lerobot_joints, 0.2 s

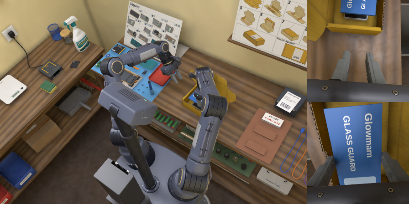R joints -27 50 4 76 -23 66 -43, 508 22 90, 0 -1 -100, 99 -10 0, 78. L joints 18 33 20 80 -6 71 -93, 520 202 141, -4 -42 -91, -100 10 0, 26. Torso joints 447. Base. Camera -317 -519 1511, 38 44 -81, 60 -79 -15
{"right_j1.pos": -27.2, "right_j2.pos": 50.1, "right_j3.pos": 3.7, "right_j4.pos": 76.5, "right_j5.pos": -22.7, "right_j6.pos": 65.5, "right_j7.pos": -42.8, "right_grip.pos": 70, "left_j1.pos": 17.5, "left_j2.pos": 33.3, "left_j3.pos": 20.0, "left_j4.pos": 80.0, "left_j5.pos": -6.4, "left_j6.pos": 70.7, "left_j7.pos": -93.5, "left_grip.pos": 24, "t1.pos": 447.4, "forward.pos": 0.0, "left.pos": 0.0, "turn_left.pos": 0.0}

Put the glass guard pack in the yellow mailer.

{"right_j1.pos": -27.1, "right_j2.pos": 50.2, "right_j3.pos": 3.7, "right_j4.pos": 76.3, "right_j5.pos": -22.7, "right_j6.pos": 65.4, "right_j7.pos": -42.8, "right_grip.pos": 62, "left_j1.pos": 17.5, "left_j2.pos": 33.3, "left_j3.pos": 19.9, "left_j4.pos": 80.0, "left_j5.pos": -6.4, "left_j6.pos": 70.8, "left_j7.pos": -93.5, "left_grip.pos": 24, "t1.pos": 447.4, "forward.pos": 0.0, "left.pos": 0.0, "turn_left.pos": 0.0}
